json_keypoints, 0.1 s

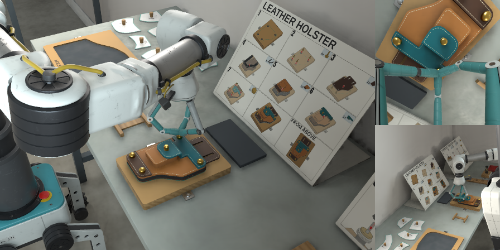R 426 -388 35, -1 0 -100, -17 99 0, 0, tips 0 -3 167, 4 4 167, -5 3 167. Base. Camera 91 -1044 704, 36 67 -64, 88 -47 0
{"arm": {"points": [426.7, -388.7, 155.1, 427.8, -398.2, 35.1, 424.4, -378.5, 35.2], "thumb": [0.0, -3.4, 166.6], "index": [4.4, 3.5, 166.9], "middle": [-4.5, 3.5, 167.2]}, "base": [0.0, 0.0, 0.000]}

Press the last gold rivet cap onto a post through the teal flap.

{"arm": {"points": [427.0, -409.9, 157.6, 428.0, -419.4, 37.6, 424.7, -399.7, 37.7], "thumb": [0.0, 2.6, 162.6], "index": [-3.7, -1.9, 161.8], "middle": [3.7, -2.0, 161.8]}, "base": [0.0, 0.1, 0.000]}
